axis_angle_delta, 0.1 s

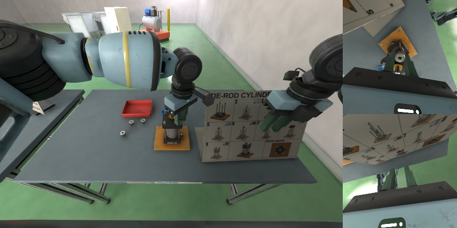R 417 -310 219, 0 1 -100, -7 -100 -1, 26. L 488 -33 176, 0 0 -100, -66 75 0, 25. Base. Head 0 45. Camera 191 0 503, 71 0 -71, 0 -100 0

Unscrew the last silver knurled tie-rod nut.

right position: 0.0 0.0 0.0
left position: -0.1 0.0 0.1; rotation: -0.02 0.00 1.00 29.7; gripper: 1.8
base: 0.0 0.0 0.0
